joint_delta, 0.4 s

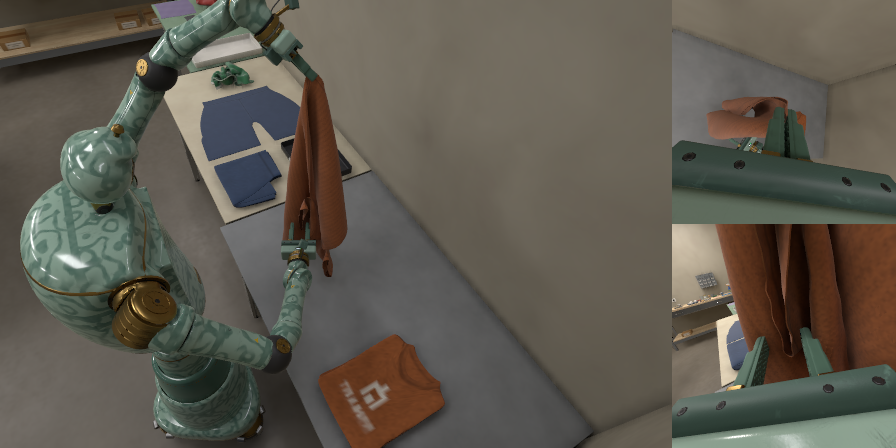R joints 50 27 -83 83 -139 -19 -159, 503 47 1108, 44 90 -1, 90 -44 1, 39. L joints 143 6 -110 38 -79 96 8, 557 66 1650, 58 -33 -74, -6 -93 37, 3. Torso joints 515. Base. Camera 177 -745 2193, 32 54 -78, 89 -46 4

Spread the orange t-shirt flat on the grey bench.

R500500500500500500501484 L500500500501500500500499 B500500500
